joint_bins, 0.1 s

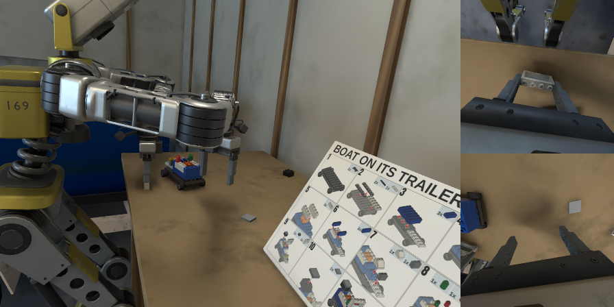R joints 84 42 -87 109 86 -91 33, 414 -149 102, 0 0 -100, 56 -83 0, 86. L joints 84 22 -104 132 75 -82 -76, 245 47 41, 0 0 -100, 13 99 0, 63. Torso joints 335. Base. Camera 118 -970 419, 36 89 -27, 93 -35 9

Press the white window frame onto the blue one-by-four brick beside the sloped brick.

128 128 128 128 128 128 128 200 134 131 138 128 140 123 140 122 128 128 128 128
